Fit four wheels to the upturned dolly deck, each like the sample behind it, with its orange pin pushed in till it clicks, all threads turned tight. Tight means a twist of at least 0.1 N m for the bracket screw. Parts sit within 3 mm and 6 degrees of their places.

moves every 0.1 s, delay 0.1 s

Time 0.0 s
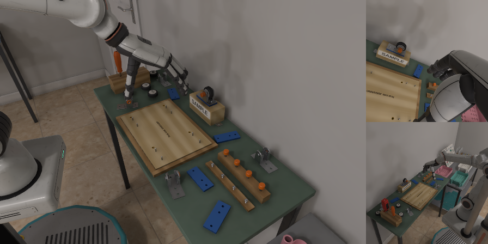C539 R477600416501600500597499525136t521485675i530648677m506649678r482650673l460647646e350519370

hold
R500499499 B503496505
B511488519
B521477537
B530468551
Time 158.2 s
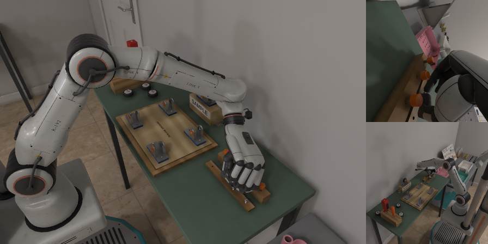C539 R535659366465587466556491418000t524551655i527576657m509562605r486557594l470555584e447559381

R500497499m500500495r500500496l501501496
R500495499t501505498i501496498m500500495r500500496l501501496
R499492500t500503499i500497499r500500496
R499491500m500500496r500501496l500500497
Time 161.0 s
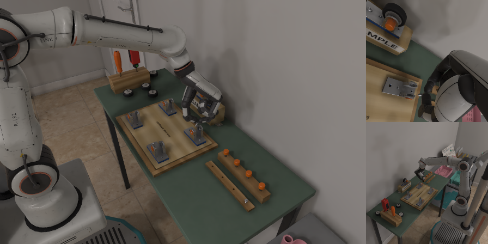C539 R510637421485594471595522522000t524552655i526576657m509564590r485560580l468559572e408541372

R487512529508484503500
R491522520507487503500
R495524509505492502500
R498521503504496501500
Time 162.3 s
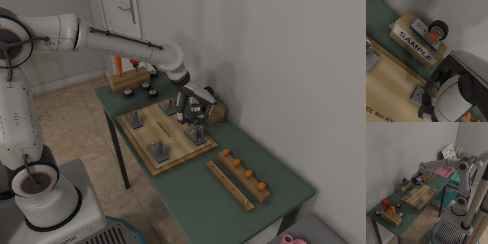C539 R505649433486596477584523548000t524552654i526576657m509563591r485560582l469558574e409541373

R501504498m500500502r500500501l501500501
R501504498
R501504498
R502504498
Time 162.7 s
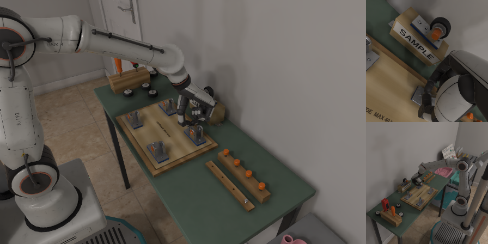C539 R505652433487596477584523548000t524552654i526576657m509563594r486560584l470558576e410541373

R502503498
R501503498499500499500
R499502499497500496500
R497500501495500492500
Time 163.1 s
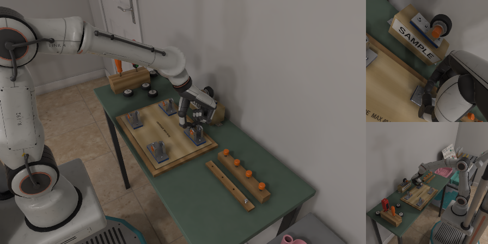C539 R506653432487596476584523548000t523552654i526577657m509563594r486560584l470558576e411542374

R495498502493500487500t501504499i501496498m500500499r500500499l500500499
R494499502491500485500t501505499i501495498m500501497r500500498l500501498
R495499502490500485500t501505498r500501497
R496499502491500486500t501506497i501494497m500501497r500501497l500501498
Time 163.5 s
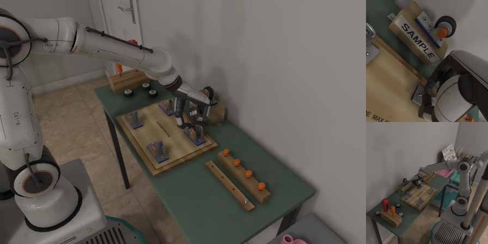C539 R506653432503594467588513546000t524552655i526576657m509563593r486560583l469558575e407541373

hold
R499499500498499497500m500500498
Rl501500499
Rt501504498i501496498
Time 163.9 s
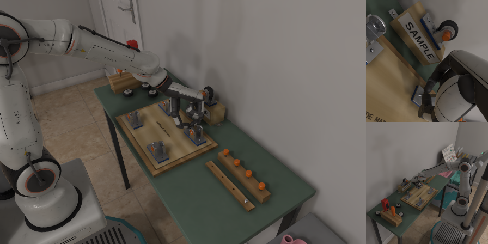C539 R505653433516590460589505546000t524552655i526576657m510564590r486561580l469559573e405541374

Rt501503499i500497499m500500501l501500501
Rm500499503r500499502l501499502
Rm500499504r500499503l501499503
R500499498i501497498m500499504
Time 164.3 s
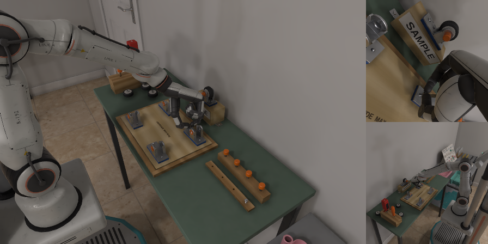C539 R505653433516590460589505546000t524552655i526576657m510563590r486560581l469559573e405541374

hold
hold
hold
R499501500r500500501l500500501
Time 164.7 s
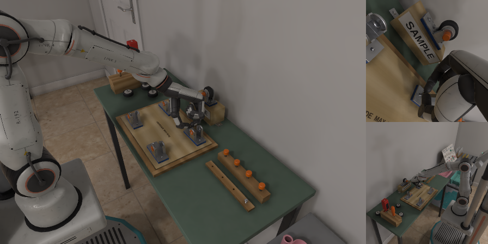C539 R505653432516590460589505546000t524552655i527576657m510562594r486560583l469558575e405541374

R500502500
R500503499
R500503499
R499503499
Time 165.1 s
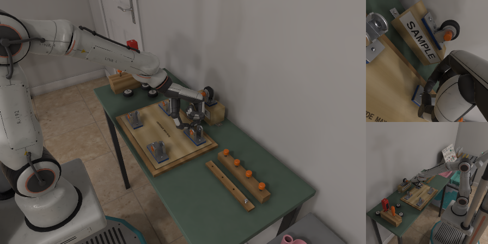C539 R505654433516590460589505546000t524552655i527576657m510562594r486560584l469558576e406541375

R499503499
Rt501504498l501500500
Rt501505498i500497499m500501499r500500499l501500499
Ri500497498m500501497r499501497l501501498
Rt502506498i501496498l500501497
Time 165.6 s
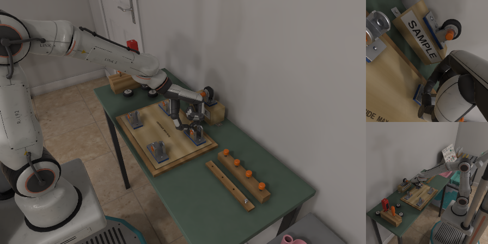C539 R505655433516590460589505546000t524551655i527575656m510563594r486560584l469558576e406541375

Rt501505498i500497498l500501499
Rt500502499i500499499m500500501r500500501l500499501
R500500499t500499500i500501500m500500502r501499502
Rt500498500
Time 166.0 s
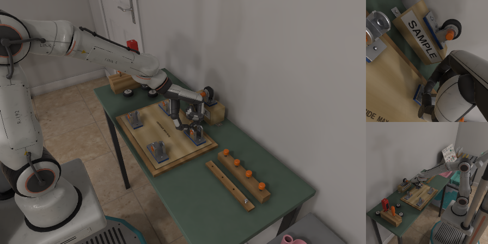C539 R505655433516590460589505546000t523551655i526575656m510563592r486560582l469558575e406541375

R501499499t500497500i500502500
R500498499t500497500i499503500
R500496499t501495500i499509500m500500503r500499503l501500502
R500492500t501493500i499511500m499499507r500497504l501497504
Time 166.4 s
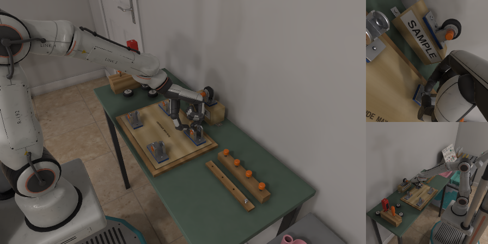C539 R505654432516590460589505546002t523548655i526578656m510563593r486559583l469558575e406541375

R500486499500501500500t501496500m499499507r500497505l501497505
R500477498500503500500t500499500m499499507r500498504l501498504
R502471495500505500500t500501500m500499505
R506470487500509499500m500500503r499500503l501500502
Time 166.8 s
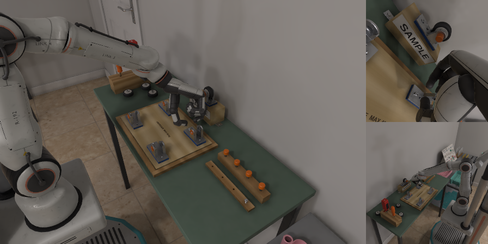C539 R505647432515590460590505543011t524543655i525589656m509562603r487556589l470555581e404541373

R511476476499512499500t500501500i499500500m500500502l500500502
R517485464498516499500r500500502l500500502
R520494456498519498500r500501502l500501502
R521500454497521498500r500501502
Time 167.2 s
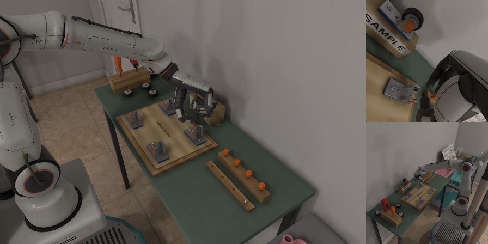C539 R511638420507590457597503524009t524544655i525589656m509561605r486556592l470554583e403540371

R521502456497521498500
R522504455497522497500
R521504455497522497500
R521505455496522497500
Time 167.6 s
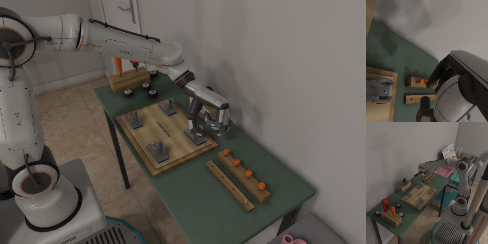C539 R521639401495589454600501491009t524544655i525589656m509561605r486557594l470555584e410541374

R521505456496522497500
R520507456497522497500
R521509454497522497500
R521511454497521498500
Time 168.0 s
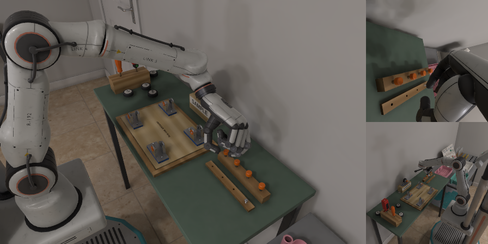C539 R530642382482588456591497458009t524544655i525589656m509561605r486557594l470555585e422545377

R521513454496520498500
R520515455497518498500
R518515459497515498500
R514513466497511498500
